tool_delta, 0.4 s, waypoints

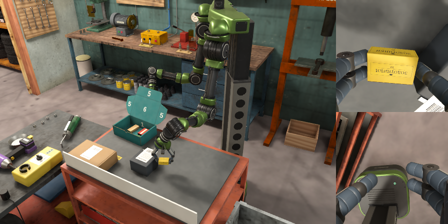R -174 1110 2004, -7 99 -10, -2 10 99, 36, tips 0 -27 146, 12 26 146, -12 26 147. L -69 1054 1231, 0 100 0, -100 0 8, 52, tips 0 34 145, 12 -35 147, -12 -35 147. Base. Camera 1968, -2 52 86, 100 4 0

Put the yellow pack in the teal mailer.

R500500500500500500501t500499500i500500500m500500500 L397573441500499522485t500492499i500508499m500508499 B500500500
